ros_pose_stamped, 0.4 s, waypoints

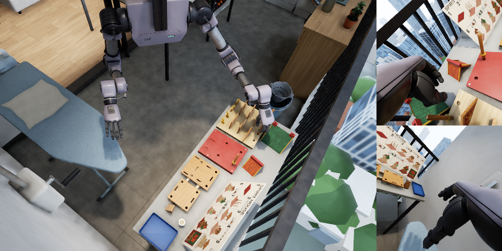R 418 -301 260, 39 -10 -91, 92 9 39, 96, tips 15 -12 123, 26 105 124, 5 106 125, -16 106 122, -40 102 103. L 529 485 178, 1 0 -100, -99 -12 -1, 23, tips 15 -28 124, 22 -66 126, 5 -66 125, -11 -40 66, -27 -38 60. Base. Camera 1116 -177 1381, -49 18 -85, 26 96 6
right_pose: {position: {x: 0.4183, y: -0.3010, z: 0.2599}, orientation: {x: 0.667, y: 0.716, z: 0.101, w: 0.181}}
right_gripper: {position: 0.0960}
right_thumb: {thumb_x: 0.0150, thumb_y: -0.0121, thumb_z: 0.1231}
right_index: {index_x: 0.0259, index_y: 0.1055, index_z: 0.1244}
right_middle: {middle_x: 0.0050, middle_y: 0.1064, middle_z: 0.1253}
right_ring: {ring_x: -0.0161, ring_y: 0.1062, ring_z: 0.1217}
right_little: {little_x: -0.0397, little_y: 0.1021, little_z: 0.1032}
left_pose: {position: {x: 0.5294, y: 0.4850, z: 0.1776}, orientation: {x: -0.749, y: 0.663, z: -0.004, w: 0.001}}
left_gripper: {position: 0.0232}
left_thumb: {thumb_x: 0.0151, thumb_y: -0.0279, thumb_z: 0.1245}
left_index: {index_x: 0.0222, index_y: -0.0663, index_z: 0.1257}
left_middle: {middle_x: 0.0050, middle_y: -0.0659, middle_z: 0.1251}
left_ring: {ring_x: -0.0113, ring_y: -0.0401, ring_z: 0.0663}
left_little: {little_x: -0.0270, little_y: -0.0376, little_z: 0.0600}
base: {forward: 0.0000, left: 0.0000, turn_left: 0.000}

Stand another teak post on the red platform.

right_pose: {position: {x: 0.4183, y: -0.3011, z: 0.2599}, orientation: {x: 0.667, y: 0.715, z: 0.100, w: 0.182}}
right_thumb: {thumb_x: 0.0150, thumb_y: -0.0120, thumb_z: 0.1231}
right_index: {index_x: 0.0259, index_y: 0.1054, index_z: 0.1244}
right_middle: {middle_x: 0.0050, middle_y: 0.1063, middle_z: 0.1253}
right_ring: {ring_x: -0.0161, ring_y: 0.1062, ring_z: 0.1218}
right_little: {little_x: -0.0397, little_y: 0.1020, little_z: 0.1032}
left_pose: {position: {x: 0.4865, y: 0.5489, z: 0.1656}, orientation: {x: -0.750, y: 0.661, z: -0.004, w: 0.001}}
left_gripper: {position: 0.0241}
left_thumb: {thumb_x: 0.0155, thumb_y: -0.0280, thumb_z: 0.1245}
left_index: {index_x: 0.0227, index_y: -0.0660, index_z: 0.1257}
left_middle: {middle_x: 0.0050, middle_y: -0.0657, middle_z: 0.1250}
left_ring: {ring_x: -0.0113, ring_y: -0.0401, ring_z: 0.0667}
left_little: {little_x: -0.0268, little_y: -0.0376, little_z: 0.0597}
base: {forward: -0.0005, left: 0.0001, turn_left: 0.000}
